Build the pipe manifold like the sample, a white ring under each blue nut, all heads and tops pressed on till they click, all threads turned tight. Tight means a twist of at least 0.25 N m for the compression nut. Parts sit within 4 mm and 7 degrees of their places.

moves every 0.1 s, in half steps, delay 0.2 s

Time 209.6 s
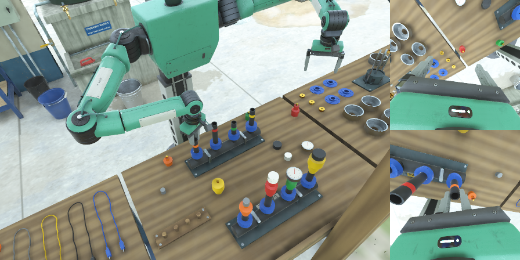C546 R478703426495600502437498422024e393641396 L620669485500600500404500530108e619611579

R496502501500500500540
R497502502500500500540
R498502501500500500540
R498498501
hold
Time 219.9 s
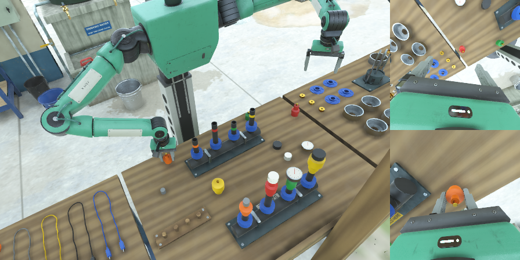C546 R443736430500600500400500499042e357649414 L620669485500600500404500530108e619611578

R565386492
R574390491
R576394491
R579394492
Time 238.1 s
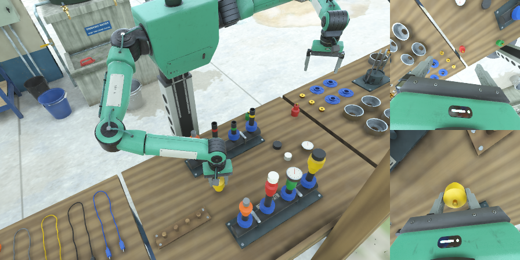C546 R501732392500600500400500494051e410655398 L620669485500600500404500530108e619611579

R552422586
R554428592
R554430592
R554428592
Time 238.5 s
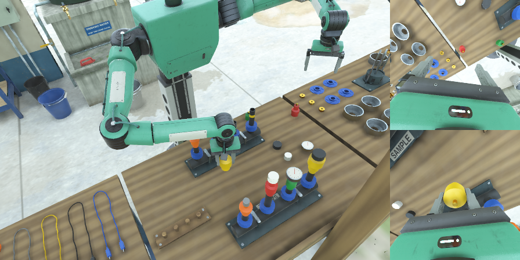C546 R511715408500600499400500494051e417649396 L620669485500600500404500530108e619611579

R554428592
R554428592
R554428592
R554428592
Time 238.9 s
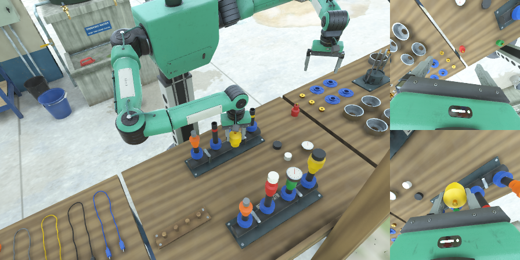C546 R522700427500600500400500494051e432645397 L620669485500600500404500530108e619611579

R554428592
R554428592
R551432589
R543446577
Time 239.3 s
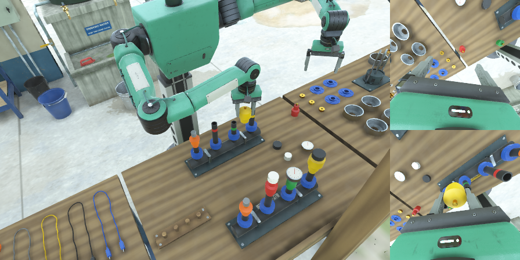C546 R534684447500600500400500493051e451639401 L620669485500600500404500530108e619611579

R534464564
R519496538
R506520515
R498522504
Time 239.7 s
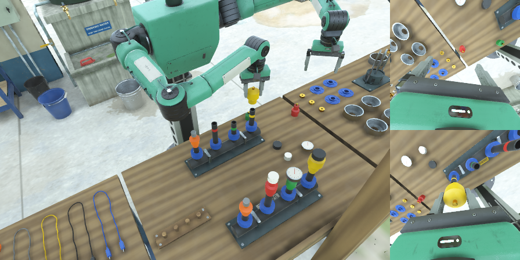C546 R544675462500600500400499493051e467633408 L620669486500600500404500530108e619611578

hold
hold
hold
hold
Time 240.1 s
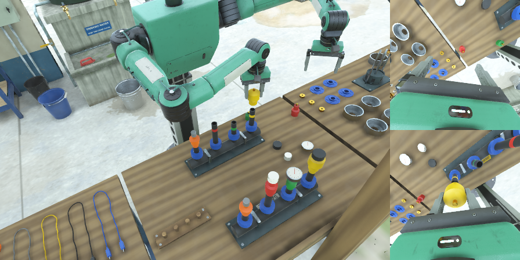C546 R544678463500600500400500493051e469635409 L620669485500600500405500530108e619611578

R497498499
hold
R496498498
hold
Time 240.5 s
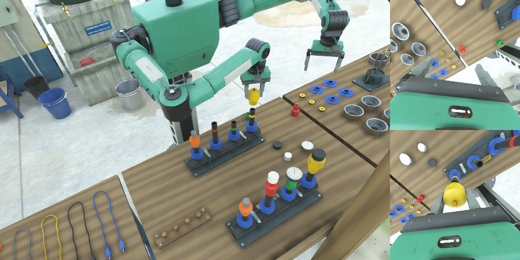C546 R544678463500600500400500493051e469635409 L620669485500600500404500530108e619611578

hold
hold
R497514502
R496532501497500499500
R497540499
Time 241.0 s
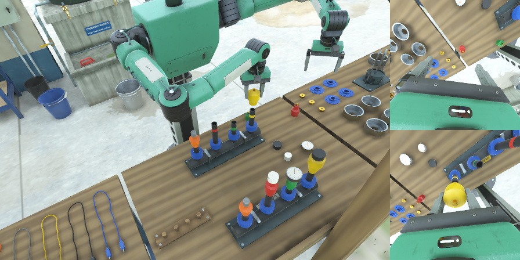C546 R544678462500600500400500493051e469635409 L620669485500600500404500530108e619611578

R497536499
R496530501
R496522501
R496512501
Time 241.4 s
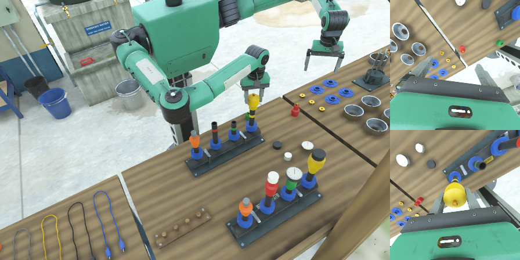C546 R544686462500600499400500493051e468638410 L620669485500600500404500530108e619611578

hold
hold
hold
hold
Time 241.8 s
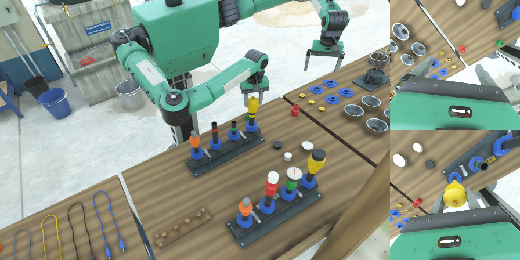C546 R544689463500600499400500493051e468640410 L620669485500600500404500530108e619611578

hold
R498496501
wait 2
R497498502
hold
R497500502
R496508501
R496516501
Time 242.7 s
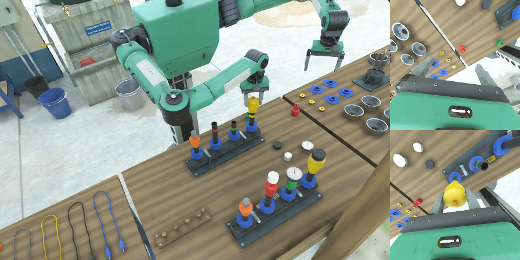C546 R544689463500600499400500493051e468640410 L620669485500600500404500530108e619611578

R497522499
R497524499
R496524501
R496532501
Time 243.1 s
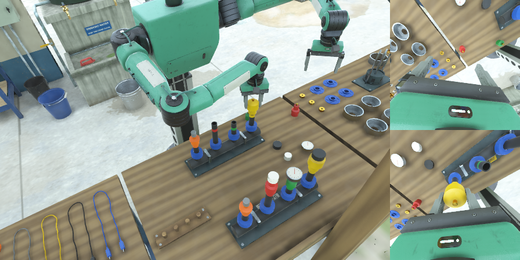C546 R544692463500600499400500493051e468641410 L620669485500600500404500530108e619611578

R497534499
hold
hold
hold
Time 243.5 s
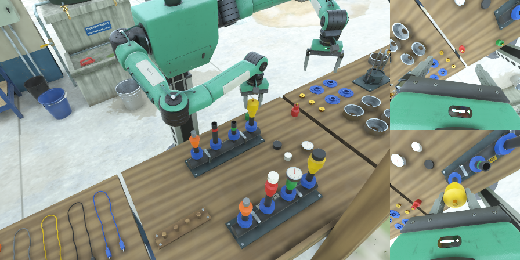C546 R544692463500600499400500493051e468641410 L619669486500600500404500530108e619611578

R496516501
R497500502
R497498502
R497498502499500498517
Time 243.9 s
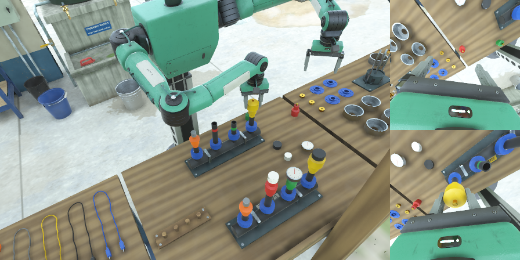C546 R544692463500600499400500493051e468641410 L620669485500600500404500530108e619611578

hold
hold
R496498501500500500500
hold
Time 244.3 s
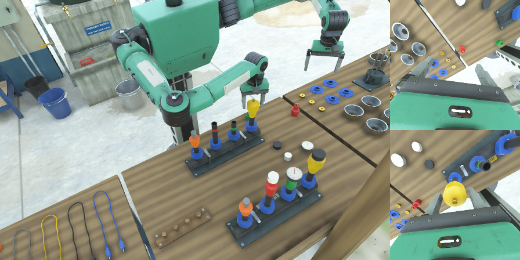C546 R544692463500600499400500493068e468641410 L620669485500600500404500530108e619611578

hold
hold
hold
hold
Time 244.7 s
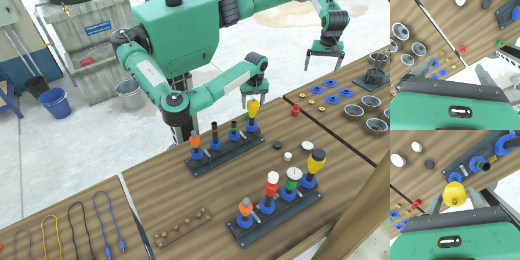C546 R544692463500600499400500493068e468641410 L620669485500600500404500530108e619611578

hold
hold
hold
hold
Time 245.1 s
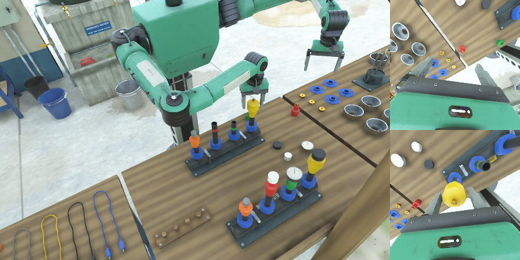C546 R544692463500600499400500493068e468641410 L620669485500600500404500530108e619611578

hold
hold
hold
hold
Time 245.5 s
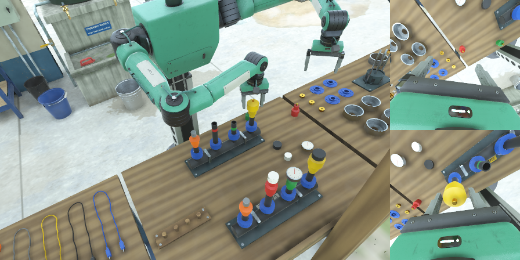C546 R544692463500600499400500493068e468641410 L620669485500600500404500530108e619611578

hold
hold
hold
R498476501 L481508504
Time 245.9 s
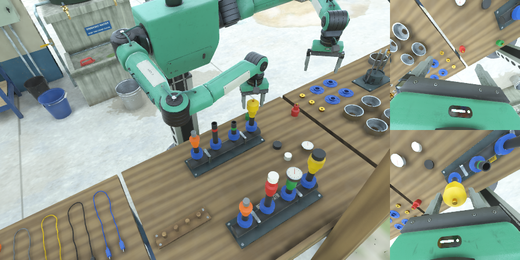C546 R544692463500600499400500493068e468641410 L620669485500600500404500530108e619611578

R498452501 L461524507500500500491
R497432502 L440542512500498500500
R489428498500500500503 L420554514500496500489
R467444484 L406562516500494500500
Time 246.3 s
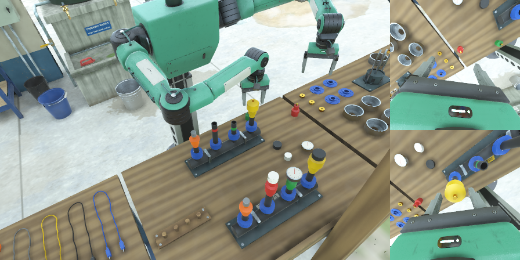C546 R544686463500600499400500493068e468639410 L615673486500600500404500530099e619612579

R441464463500500500506 L402568516500492500487
R414480442 L401570515500492500500
R396488431502500499506 L399570516500494500487
R388492426 L400568518498492501500
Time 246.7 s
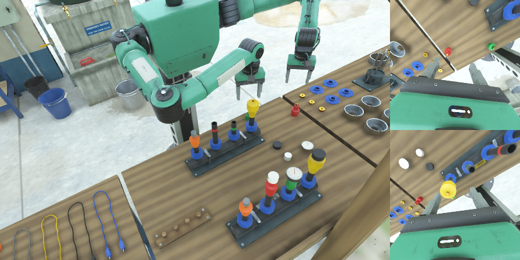C546 R536676457500600498400500493075e463632406 L596687489501600500403501525075e620614577

R388492426501500502506 L400568518499492503494
R390492428 L402570519501492502500e513532435
R390492428501500502507e368508481 L403570518500492500500
R388492426e365506491 L402570519498492501500
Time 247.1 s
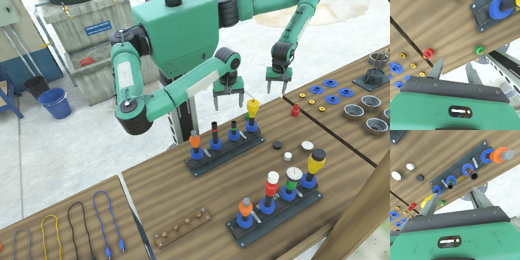C546 R513674441501600499400501493087e437632395 L576702492501600500402501519056e622616568

R387494425501500502507e358496498 L403570518498494501500
R388492426e360492509 L415572517501494502500
R390492428500500500507 L432574518
R390492428 L459562514
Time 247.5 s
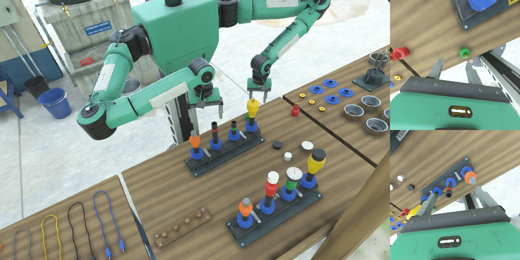C546 R490673425500600500400500493101e408632393 L556718496501600500401501514056e623625550

R390492428 L481546508498498501500
R391490427 L495524503
R391492427
R391494427
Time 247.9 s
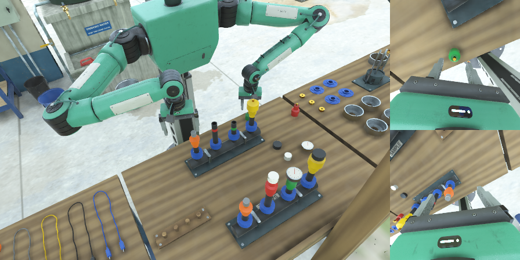C546 R467671409501600500400501493108e378631399 L548730498500600500401500512056e622636538

R391494427
R391492427500502500500
R392492428
R395492432500500500500 L499500503
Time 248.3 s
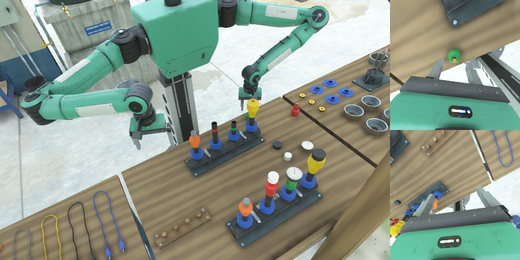C546 R444670393500600500400500493108e356629411 L548731498500600500401500512056e621636538

R403492436
R424494450
R448496467
R475496485
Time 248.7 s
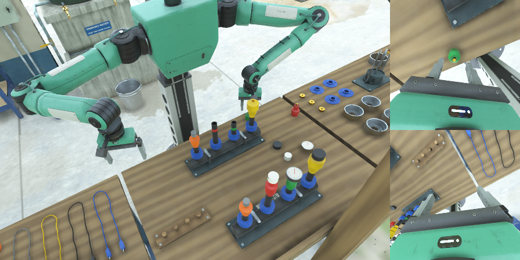C546 R422669379501600500400501493108e342626423 L548731498500600500401500512056e621637538

R493498497
R501498502
hold
hold
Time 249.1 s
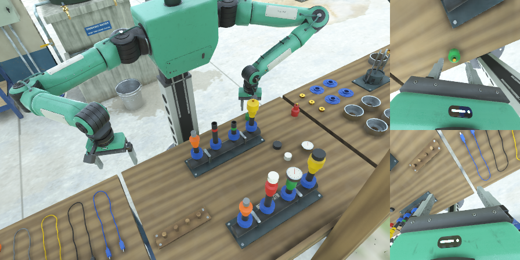C546 R417669375500600500400501493108e339625425 L548731498500600500401500512056e621637538

hold
R502498503
R505498504 L502500503
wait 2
R501498504
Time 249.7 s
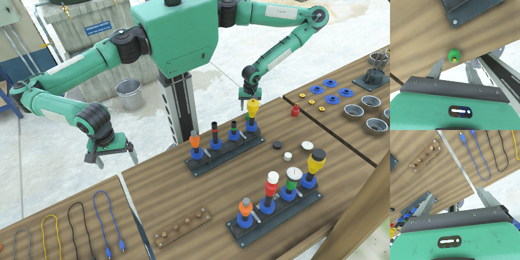C546 R418669375500600500400500493108e340626425 L548731498500600500401500512056e621637538

hold
L500504500
L501520497
L501536497
L502546499e492536496
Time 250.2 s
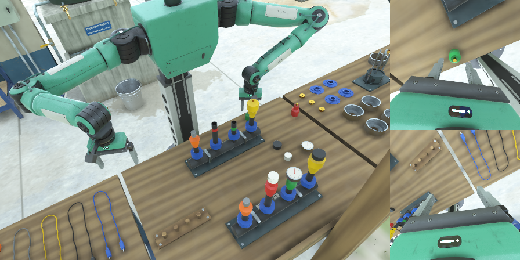C546 R418669375500600500400500493108e340626425 L548732497500600500401500512056e621637538

Re502494496 L500548500e491544504
L499544503
L499534503
L499518503
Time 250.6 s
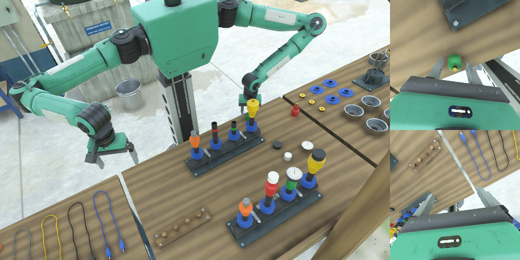C546 R418669375500600500400500493108e340625425 L548742497500600500401500512056e620644538

hold
hold
L501498502500500500469
hold
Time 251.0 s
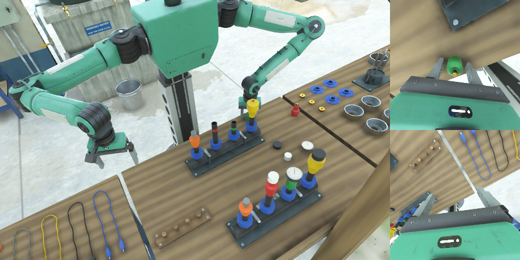C546 R418669375500600500400500493108e340625425 L548745497500600500401500512056e619647538

hold
hold
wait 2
L500478500
L502452499
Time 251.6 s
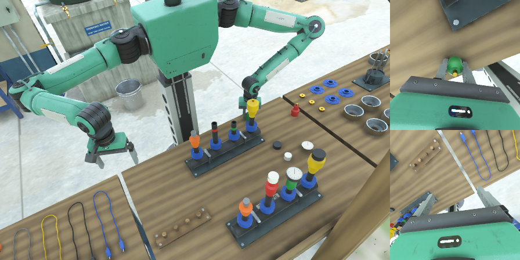C546 R418669375500600500400500493108e340625425 L548745497500600500401500512035e619646538

L505420489
L508396480500498500500e512440506
L510384472e511432502
L509380467502498499500e507434495
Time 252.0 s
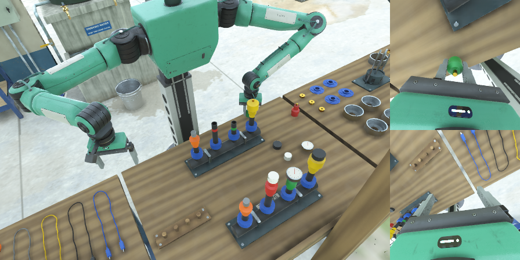C546 R418669375500600500400500493108e340625425 L549736496500600500401500512035e621642539

L504378463502496499500e505434489
L497378461e502436482
Re503504498 L486380459500498500500e496438469
L478382454500498500500e490438454
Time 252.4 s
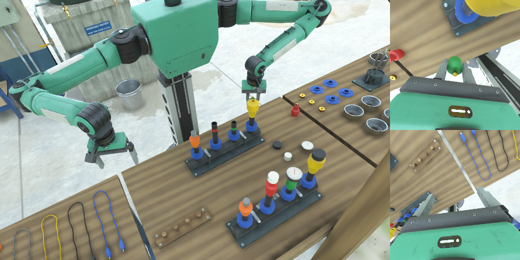C546 R418669375500600500400500493108e340625425 L550710488500600500401500510035e622627539

L466394443500496500500e481440430
L452408431500496500500
L439432418500496500500
L429458408
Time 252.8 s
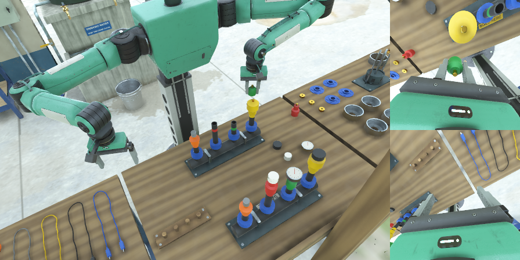C546 R418669376500600500400500493108e340625425 L546686478500600500400500508035e621614530

L428486406500498500500e440486378
L434514414e441502393
L450546438498498501500e456526421
L467570462e467542445
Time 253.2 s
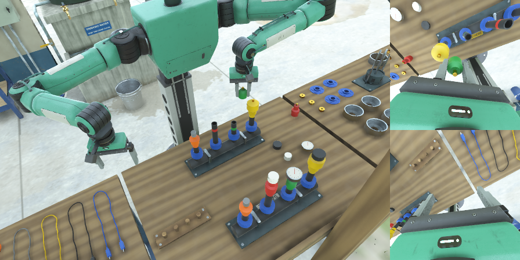C546 R418669375500600500400500493108e340625425 L532676459500600501400500506035e611608505

L485572486498498501500
L496556498
L501530504
hold
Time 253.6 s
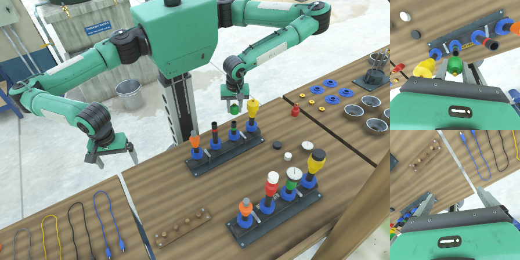C546 R418669375500600500400500493108e340625425 L524688449500600501400500505035e603614493

hold
hold
hold
hold
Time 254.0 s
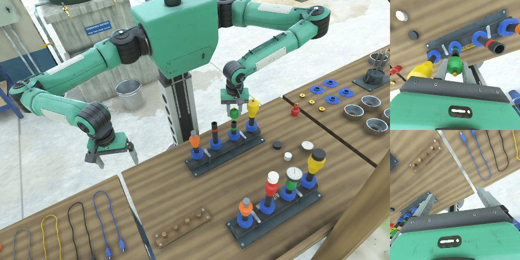C546 R418669375500600500400500493108e340625425 L524692449500600501400500505035e603617492

L502498503
L502498503
L502498503
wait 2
L498516501
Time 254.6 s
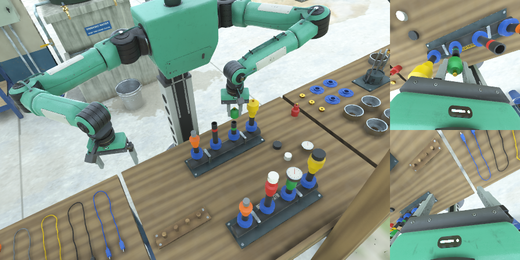C546 R418669375500600500400500493108e340625425 L524692449500600501400500505035e603616492

L497534499
L498540501
L498536501
L499532503
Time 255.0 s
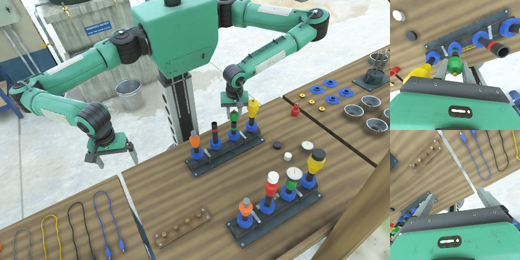C546 R418669375500600500400500493108e340625425 L523697449500600501400500505035e603619491

L499524503
L499512503
hold
hold
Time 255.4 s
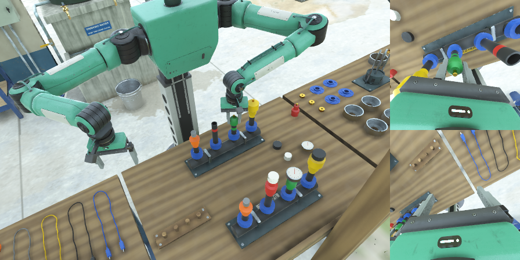C546 R418669375500600500400500493108e340625425 L523703448500600501400500505035e602623491

hold
L502512503
L501522504498500501500e499506498
L501530504e494512495
Re502496496 L499530503e495520496
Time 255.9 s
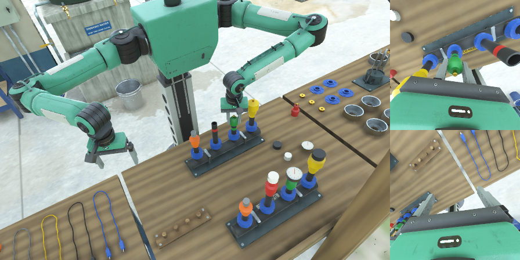C546 R418669375500600500400500493108e340625425 L523704448500600501400500505035e602624490

L501536504e495524496
L501542504e495526496
L502542503
hold
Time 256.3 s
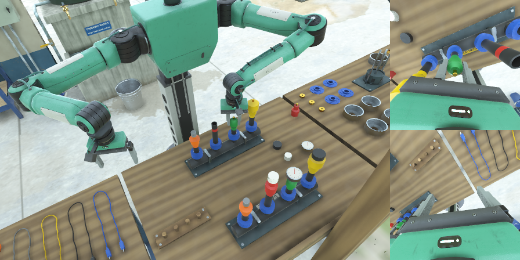C546 R418669376500600500400500493108e340624425 L523706448501600499400501505035e602624490

hold
L502518503500500500500
L502502503
L502498503
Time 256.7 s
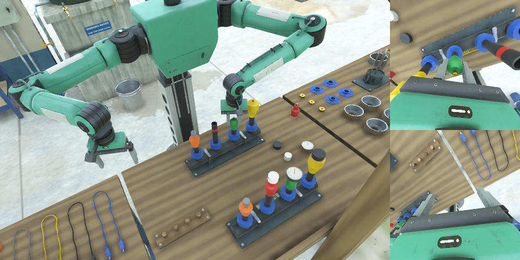C546 R418669376500600500400500493108e340625425 L523706448500600500400500505035e602625490

L501498504499500498517
L501498504
hold
hold
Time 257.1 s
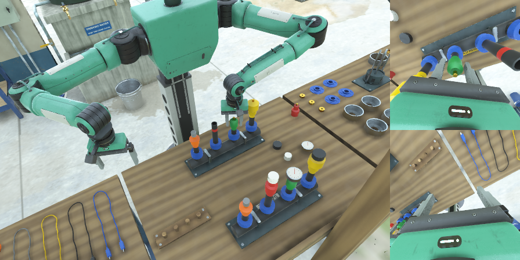C546 R418669375500600500400500493108e340625425 L523706448501600500400501505052e602625490

hold
hold
hold
L499476503
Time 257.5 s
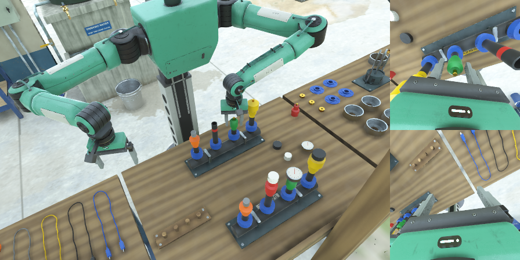C546 R418669375500600500400500493108e340625425 L523706448501600500400501505052e602625490

L499454503
L504436502
L511434502
L537452501e520466530
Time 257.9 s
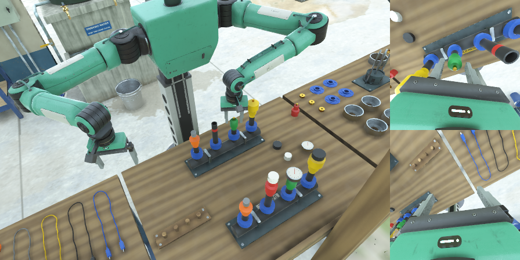C546 R418669375500600500400500493108e340625425 L523702448501600499400501505052e602622491

L568478500500500500504
L601500498
L621514497500500500503
L629524496
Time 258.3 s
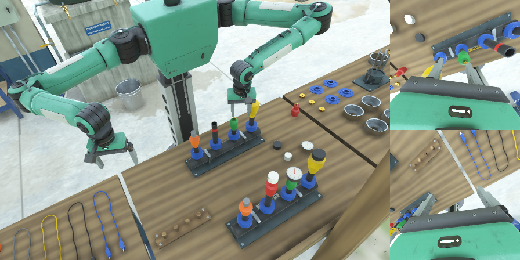C546 R418669375500600500400500493108e340624425 L531692448501600499400501505056e607616497

L623536495500500500503e533516572
Re504504495 L609558496e524524552
L594580496e515536536
L571602497e505544514
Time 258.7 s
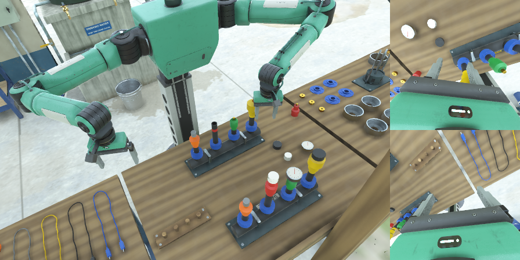C546 R418669376500600500400500493108e340625425 L560699447500600500400500505062e616618515

L552620501e499558503
L532620500e492558488
L516616501e488560482
L506590501e488548482
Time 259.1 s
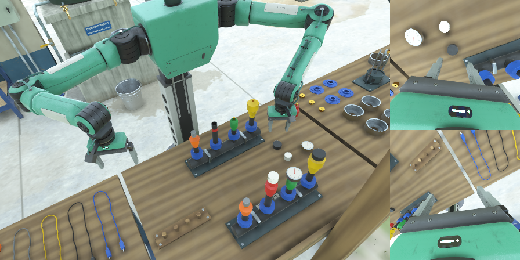C546 R418669375500600500400500493108e340625425 L574721446500600500400500505062e618627520

L499560503e490532485
L499530503
hold
L498498501
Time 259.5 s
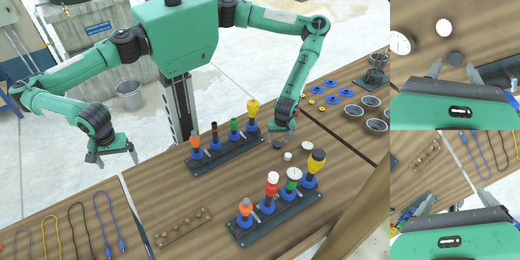C546 R418669375500600500400500493108e340625425 L576738446501600500400501505062e616637517

hold
hold
hold
L498498501
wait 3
